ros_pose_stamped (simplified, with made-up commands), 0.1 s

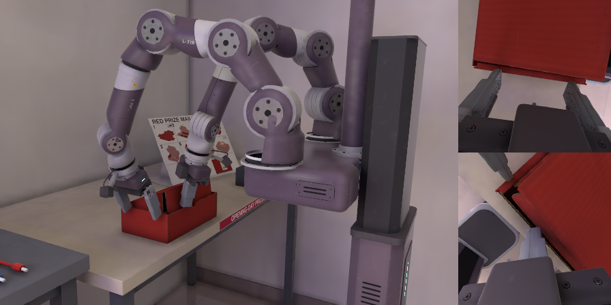R 355 85 96, 27 -1 -96, 86 -44 25, 0. L 434 180 86, 1 -42 -91, -100 0 -1, 94. Base. Camera -274 950 435, 49 -85 -18, -87 -50 2
right_pose: {position: {x: 0.3552, y: 0.0854, z: 0.0965}, orientation: {x: 0.842, y: 0.522, z: 0.111, w: 0.078}}
right_gripper: {position: 0.0000}
left_pose: {position: {x: 0.4344, y: 0.1796, z: 0.0856}, orientation: {x: 0.691, y: -0.691, z: 0.154, w: 0.149}}
left_gripper: {position: 0.0935}
base: {forward: 0.0000, left: 0.0000, turn_left: 0.000}

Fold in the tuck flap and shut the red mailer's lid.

right_pose: {position: {x: 0.3482, y: 0.0864, z: 0.0923}, orientation: {x: 0.843, y: 0.522, z: 0.109, w: 0.074}}
left_pose: {position: {x: 0.4321, y: 0.1783, z: 0.0789}, orientation: {x: 0.691, y: -0.692, z: 0.145, w: 0.151}}
base: {forward: -0.0002, left: 0.0002, turn_left: 0.000}
